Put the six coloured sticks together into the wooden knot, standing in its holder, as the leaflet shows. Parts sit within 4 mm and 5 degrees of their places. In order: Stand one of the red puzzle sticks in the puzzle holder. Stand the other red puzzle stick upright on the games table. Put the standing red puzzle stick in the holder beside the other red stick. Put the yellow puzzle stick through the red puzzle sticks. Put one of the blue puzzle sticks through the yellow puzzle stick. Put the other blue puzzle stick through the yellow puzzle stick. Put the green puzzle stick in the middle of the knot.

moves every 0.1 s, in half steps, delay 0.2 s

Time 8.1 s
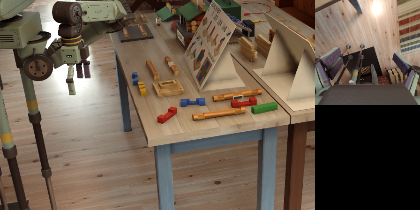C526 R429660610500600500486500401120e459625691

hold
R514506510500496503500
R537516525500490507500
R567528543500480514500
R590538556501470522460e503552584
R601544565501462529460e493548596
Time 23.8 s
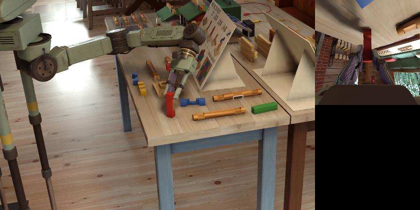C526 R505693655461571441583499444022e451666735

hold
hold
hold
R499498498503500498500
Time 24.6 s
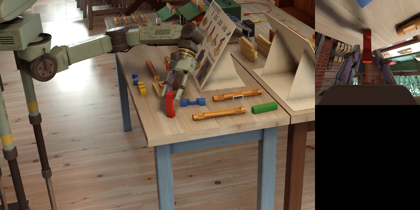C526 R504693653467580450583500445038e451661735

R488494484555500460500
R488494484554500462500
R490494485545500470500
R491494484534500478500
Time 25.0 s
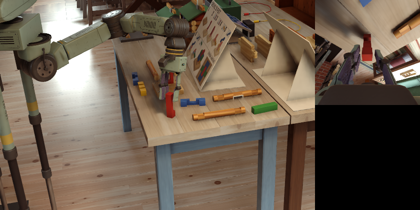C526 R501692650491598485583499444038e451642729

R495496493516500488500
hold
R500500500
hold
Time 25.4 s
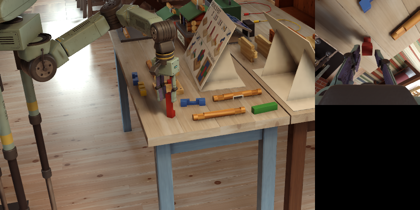C526 R500691648501600500583499444038e451634724

hold
hold
R500500500501500502478
R500502500
hold
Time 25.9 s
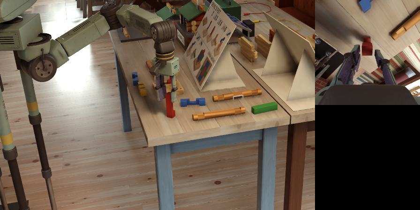C526 R500691648501600500583499444038e451634724

hold
hold
hold
hold
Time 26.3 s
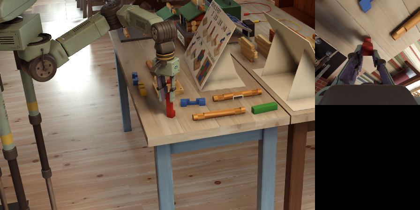C526 R500691648500600501583500444023e452634724

R498500501500500500492
hold
hold
hold
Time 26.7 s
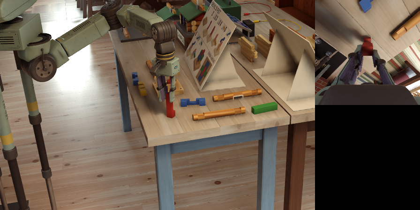C526 R500691648500600501583500444023e451634724

R500480503
R497460512500502500500
R485456540500510500500
R471464573500522500500
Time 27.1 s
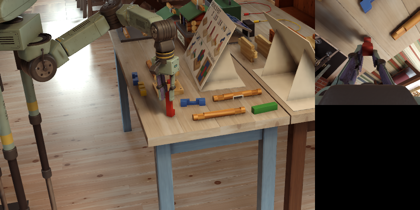C526 R500687649500600501583500444023e450633724

R461466600498536501500
R455464616500546503500
R456466620501550502500
R461470621501554502500
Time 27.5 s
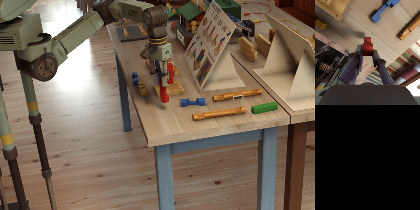C526 R492680667501600500568499426023e439633740

R466474625501554502500e424520569
R477482630501552502500e424522562
R500498613501542502500e437506543
R523516597501534502500e460506526
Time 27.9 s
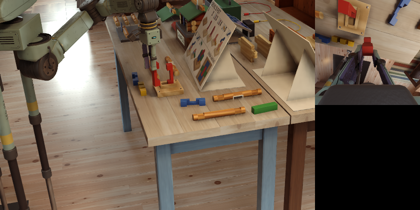C526 R485674693501600499536499407023e423637755

R535528559501520502500
R534534527500510500500
R523524508502504499500
R508510501
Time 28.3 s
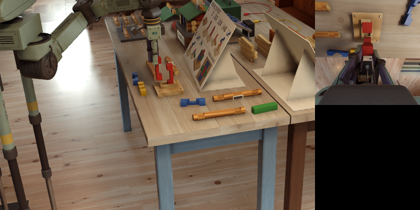C526 R490679707499600499520499402023e419640758

hold
hold
hold
R504500499
R510502500
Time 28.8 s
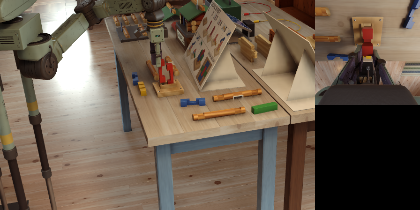C526 R491680707500600500519500402023e419640758

R510506500
R507506500
R504506499499500498500
R503508500
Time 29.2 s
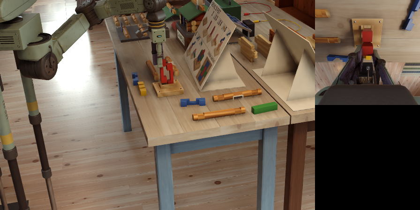C526 R493681707500600500519500402023e421641757

R501512502
R500512500
R500510500
R500510500
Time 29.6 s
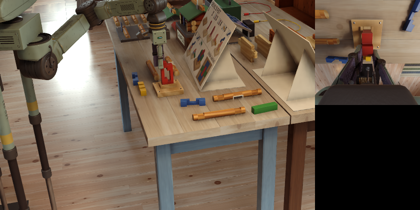C526 R493683707501600499519499402023e420642758

R500510500
R500510500
R500508500
R502506499500500500511
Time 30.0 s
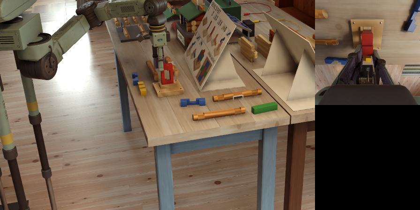C526 R493685707500600500519499402023e420643758

hold
hold
hold
hold
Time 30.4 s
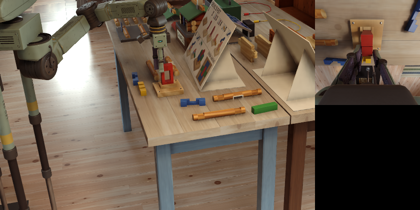C526 R494686707500600500519499402034e421643758

hold
R494474499
R489450498500496500500
R477444492502480496500
R468456486503460493504
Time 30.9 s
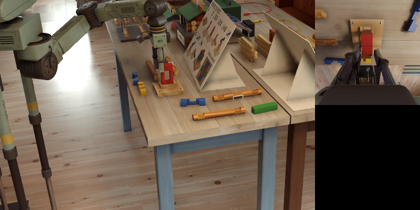C526 R493683707501600499519499402034e420641757

R459470480505442489500
R453486479506428488500
R453506479509422489500
R461522484510422490500e484474494
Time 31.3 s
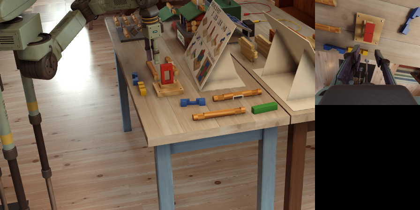C526 R486674704506600503549500413038e413632758

R471534487512420489500e503486490
R479542491513418491500e523506491
R483546493515420494500e534500483
R485552493515422497500
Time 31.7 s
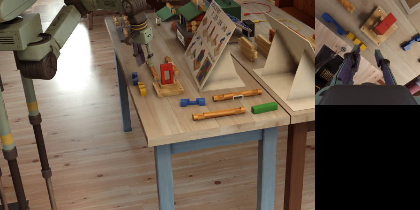C526 R478679701509598516588500453038e412629756

R488556497514426500500
R489556498512438499500e544520486
R493554497507462500500e537540500
R496550498e522536504
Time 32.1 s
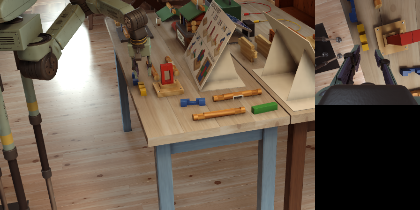C526 R475690700498596529600500505038e420628752

R500528500500498500500e507516503
hold
hold
hold
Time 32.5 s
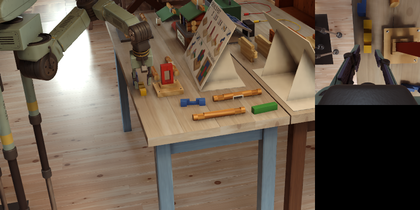C526 R475698699495595531599500516038e423633752

R500516500
R500534500
R500540503501502502500
R500532503
R500522503
